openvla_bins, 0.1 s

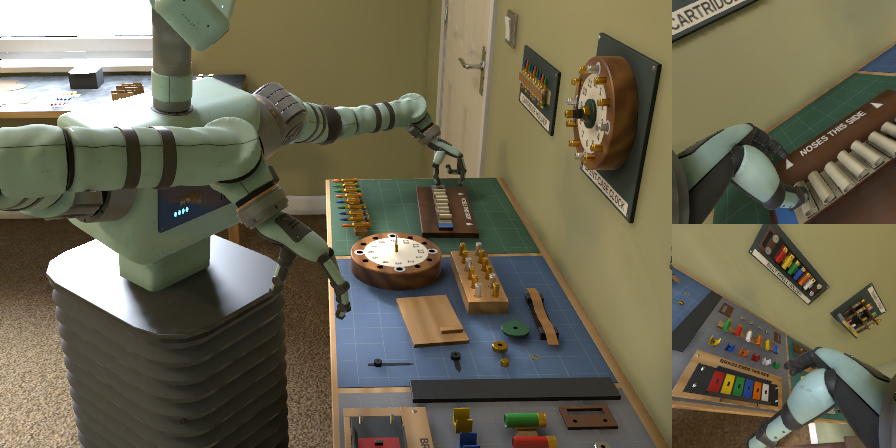R -34 92 931, 1 91 42, 87 20 -44, 81, tips 13 -10 103, 18 89 104, 3 90 105. L 288 -108 1885, 0 99 12, -100 -1 3, 27, tips 12 -11 104, 13 -66 105, 5 -36 62. Base. Camera 753, -1 -91 -42

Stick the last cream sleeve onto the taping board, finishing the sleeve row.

128 128 128 128 128 128 255 128 128 128 128 128 128 128 128 128 128 127 127 128 128 128 85 128 128 128 128 128 128 128 128 128 128 128 128
